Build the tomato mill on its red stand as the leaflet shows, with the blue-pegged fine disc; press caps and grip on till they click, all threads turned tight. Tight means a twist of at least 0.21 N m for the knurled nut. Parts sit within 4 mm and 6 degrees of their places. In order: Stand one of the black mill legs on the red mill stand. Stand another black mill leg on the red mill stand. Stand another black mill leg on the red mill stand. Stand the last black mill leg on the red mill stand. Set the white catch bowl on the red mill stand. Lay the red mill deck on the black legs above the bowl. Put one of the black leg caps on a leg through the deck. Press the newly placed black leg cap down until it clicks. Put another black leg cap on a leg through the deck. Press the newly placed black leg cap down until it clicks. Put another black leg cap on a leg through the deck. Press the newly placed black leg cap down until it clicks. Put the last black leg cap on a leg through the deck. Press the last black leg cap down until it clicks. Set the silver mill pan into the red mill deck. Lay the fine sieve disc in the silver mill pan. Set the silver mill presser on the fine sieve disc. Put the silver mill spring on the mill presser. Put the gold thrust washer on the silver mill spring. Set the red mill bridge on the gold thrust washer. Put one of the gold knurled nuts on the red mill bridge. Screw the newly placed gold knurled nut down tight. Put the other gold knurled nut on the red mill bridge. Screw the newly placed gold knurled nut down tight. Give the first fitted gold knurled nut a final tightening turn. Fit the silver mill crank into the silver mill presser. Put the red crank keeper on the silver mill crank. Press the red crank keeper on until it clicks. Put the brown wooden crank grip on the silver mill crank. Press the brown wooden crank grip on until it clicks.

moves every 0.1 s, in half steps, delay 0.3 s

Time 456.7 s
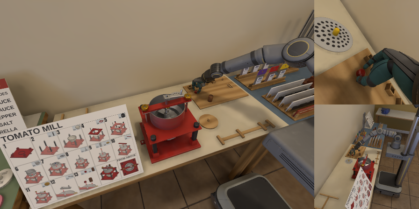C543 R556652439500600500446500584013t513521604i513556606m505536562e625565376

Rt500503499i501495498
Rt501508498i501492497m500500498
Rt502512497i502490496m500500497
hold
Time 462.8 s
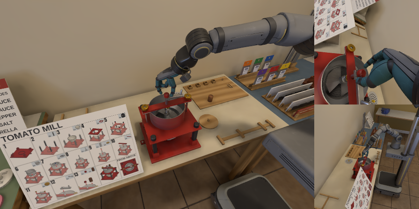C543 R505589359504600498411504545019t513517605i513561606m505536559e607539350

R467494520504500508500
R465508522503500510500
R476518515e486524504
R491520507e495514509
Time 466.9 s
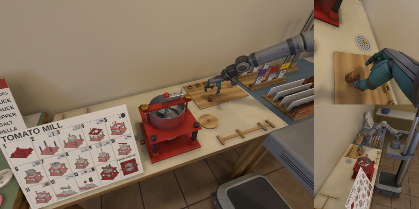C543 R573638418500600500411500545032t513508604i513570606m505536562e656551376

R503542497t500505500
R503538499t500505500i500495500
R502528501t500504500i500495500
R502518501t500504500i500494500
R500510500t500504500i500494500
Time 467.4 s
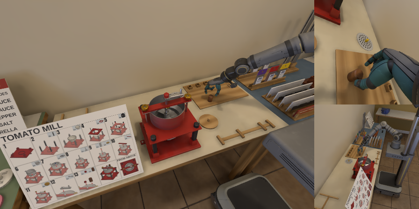C543 R573643418500600500411500545026t513513605i513566606m505536562e654553377

Rt500504500i500494500
Rt500504500i500494500
Rt500504500i500494500
Rt499500500i500498500
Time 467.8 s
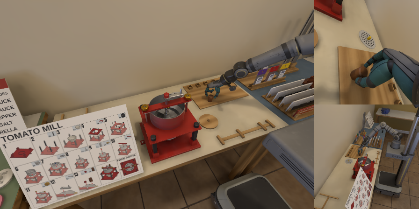C543 R573646418501600500411501545018t513517605i513560606m505536562e653554377

Rt500504499i501494498
Rt500509498i501491497m500500498
Rt501512497i501489496m500500497
Ri501490497
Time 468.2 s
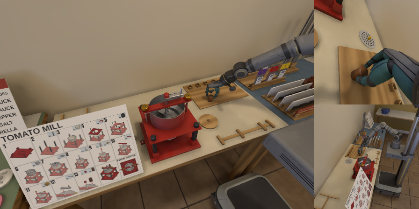C543 R573646418501600500411500545015t513518605i513556606m505536562e653554377

Rt501512497i501489497m500500497
R501492498
R499478497500502500500m500500497
R491454490500504500500e500468487
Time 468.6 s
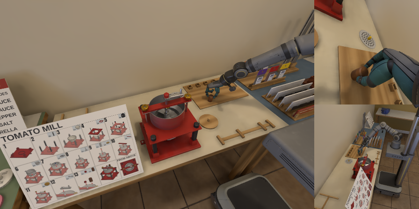C543 R573646418501600500411501545014t513520604i513555605m505537559e653554377

R483430481500508500500e495448477
R469410466500512500500t501511498m500500498e480426466
R452400449500518500500e460408450
R438398434500522500500
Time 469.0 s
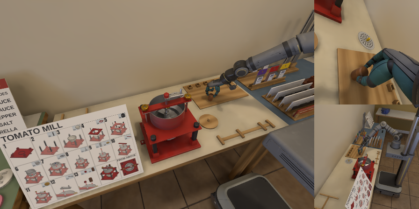C543 R572641417500600500412500547013t513520604i512555605m506537556e653550376

R431400425500526500500i502489497m500501498
R426402421500526500500
R425404419500528500500
R425404419500528500500
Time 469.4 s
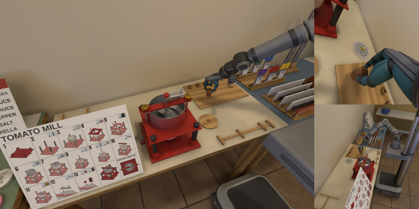C543 R563625408501600500417500556014t513520604i512555605m506537554e645535367

R425404419500528500500
R425404419500528500500
R423404418500528500500e460482456
R423404418500528500500
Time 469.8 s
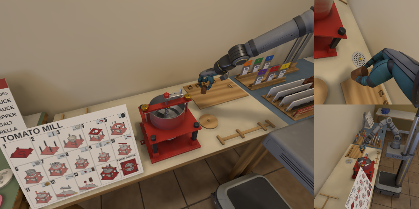C543 R551611396501600500427500568014t513520604i513555605m506538553e636525356

R425404419498528499500
R425404417498528499500
R425406417498528499500
R426410419500528500500
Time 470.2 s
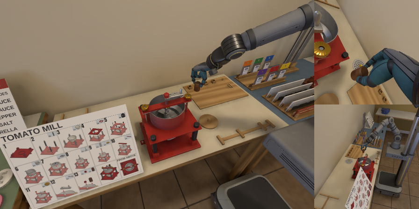C543 R538596383501600500438501578014t513520604i513555605m506538553e629523350

R431418425500526500500
R441432437500522500500
R456448451500516500500
R471464467500512500500
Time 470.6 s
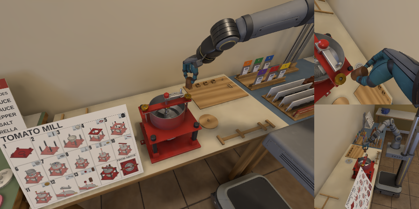C543 R526581371501600499451501587014t513520604i513555605m506538553e619525345

hold
hold
hold
hold
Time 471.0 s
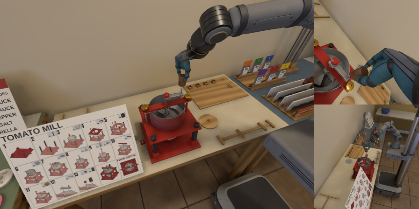C543 R520574364501600499458501591014t513520604i513555605m506538553e612528341

hold
R504508501
R504518501502500501500
R504524501
R502524501
R502522501
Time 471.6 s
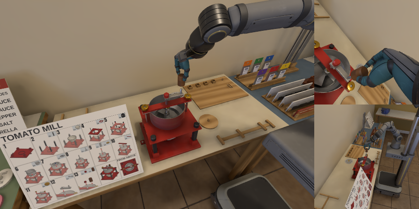C543 R520575363501600499458501591014t513520604i513555605m506538553e612528341

R502522501
R502522501
R501524503
R501524504
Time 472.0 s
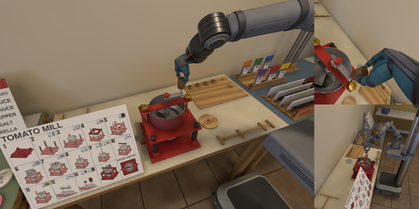C543 R520579363501600500458500591014t513520604i513555605m506538553e612528342

R500524506e498508512
R500516506
hold
hold
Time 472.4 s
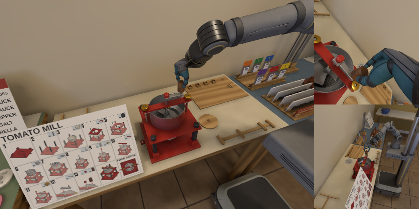C543 R520583364501600500458501591014t513520604i513555605m506538553e611529342

hold
hold
Rt501506499i501494499
Rt499500500i500499500
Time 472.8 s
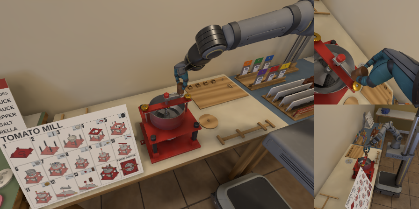C543 R519584364501600500458501591014t513520604i513555605m506538553e611530343

R504496501t500499500i500501500
Rt500498500i500501500
Rt500498500i500502500
R501498503t500497500i500503500
Rt500492500i500509500m500499503
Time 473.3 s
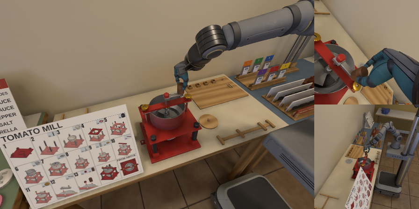C543 R520584364501600500458500591017t513518605i513557606m506538553e611529343

Rt500488500i500514500m500499506
Rt500486500i500516500m500499506
Rt500491500m500500505
Rm500500504
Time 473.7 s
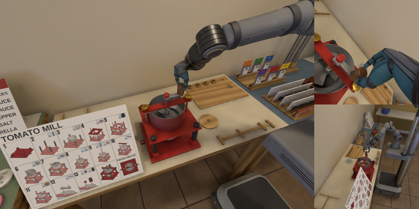C543 R519584364501600500458501591027t512511605i513565606m506537556e611529343

R502498501503500503500
R503498497516500510500
R506496494530500517500
R508496490541498521500
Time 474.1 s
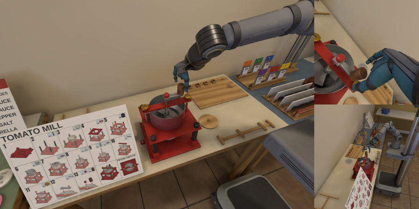C543 R519584364501600500458500591042t512502605i513576606m506536561e611529343

R508496488545498522500
R508500488547500523500
R509502486547500523500
R509504486547500523500
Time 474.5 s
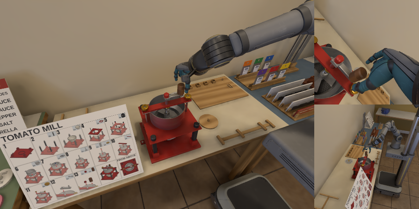C543 R520584364492598519459479589042t513502605i513576606m506536562e614525339

R509506486547500523500
R509506486546500525500
R510510484546500525500
R510512484548500525500
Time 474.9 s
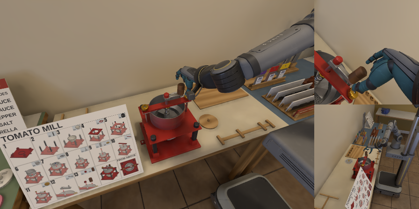C543 R521584362481588543463453580042t513502605i513576606m506536562e613523334

R510514482549500523500
R508516482549498523500
R508518482547498523500
R510520482546498525500
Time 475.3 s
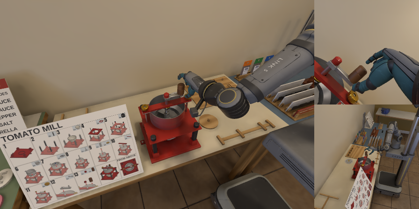C543 R522585360471571564470429564042t513502605i513576606m506536562e608526331

R510522484546500525500
R510524484546500525500
R510522484543500521500
R508514490531500515500
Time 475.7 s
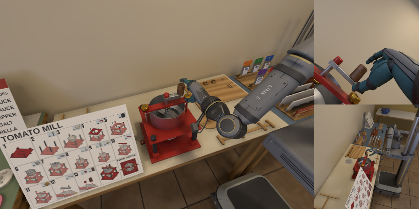C543 R522587358463548579480412544042t513502605i513576606m506536562e601533328

hold
R503502499
hold
hold
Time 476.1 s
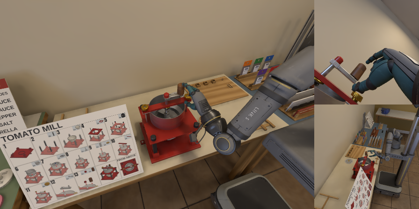C543 R523590356459528587488404526042t513502605i513576606m506536562e595540326

R498504512511500506500e489518488
R492506523520502509500e479532480
R487506531525502513500e476540479
R484502533523500512500e478538484
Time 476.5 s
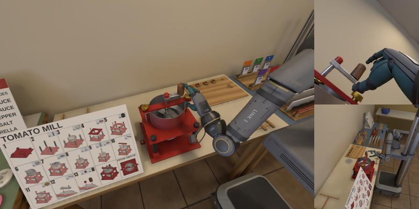C543 R523590356459527587489404524042t513502605i513576606m506536562e594541326

R488500528e486526487
R493500521e493514489
R495498513
hold
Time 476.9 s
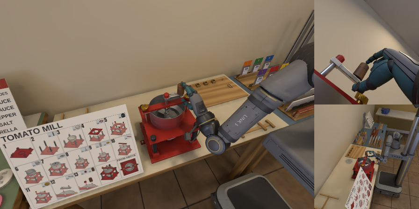C543 R521590361459513590495401512042t513502605i513576606m506536562e590547323

hold
R501498503
hold
hold
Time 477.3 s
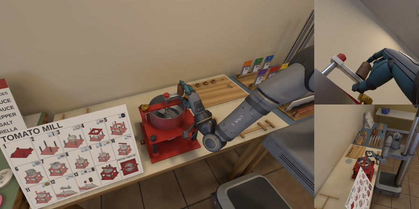C543 R520590362458512590495401511042t513502605i513576606m506536562e590548322

Rt500504500i500496500
R502496501t500510500i500491500
Rt500511500i500490500
Rt500510500i500491500
Rt500502500i500498500
Rt501512499i501488499m500500498
Rt502525496i502476495m500500497
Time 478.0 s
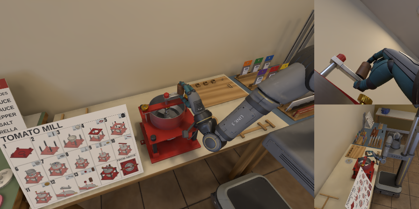C543 R520590362458512590495401511033t512507605i513570606m506536562e590547322

Rt503533492i503468491
Ri503469492m500500497
Rt503536490i504466490m500500497
Ri505467490
Rm500500497
Rt502524496i504477496m500500499
